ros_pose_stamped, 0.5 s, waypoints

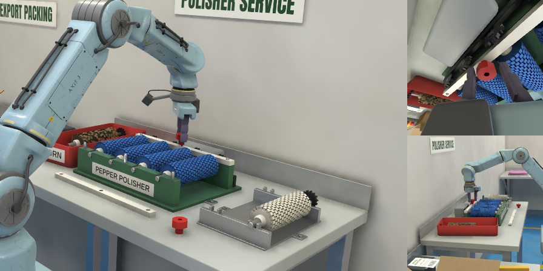R 633 88 103, 0 0 -100, -59 -81 -1, 40. Camera -361 -811 404, 75 62 -22, 65 -76 7
pose: {position: {x: 0.6335, y: 0.0875, z: 0.1030}, orientation: {x: -0.950, y: 0.312, z: -0.002, w: 0.003}}
gripper: {position: 0.0405}

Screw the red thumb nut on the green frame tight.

pose: {position: {x: 0.6144, y: 0.0891, z: 0.1028}, orientation: {x: -0.975, y: -0.224, z: -0.002, w: 0.001}}
